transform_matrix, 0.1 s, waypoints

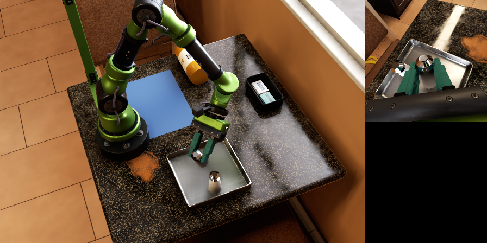R 179 -219 841, -58 -42 -70, -58 81 -1, 31. Camera -69 -955 1928, 18 62 -77, 93 -35 -7
matrix: -0.571 -0.582 -0.579 0.179 -0.403 0.813 -0.420 -0.219 0.715 -0.006 -0.699 0.841; gripper: 0.031

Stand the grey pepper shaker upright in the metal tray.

matrix: -0.315 -0.619 -0.719 0.149 -0.248 0.785 -0.568 -0.225 0.916 -0.001 -0.400 0.828; gripper: 0.000
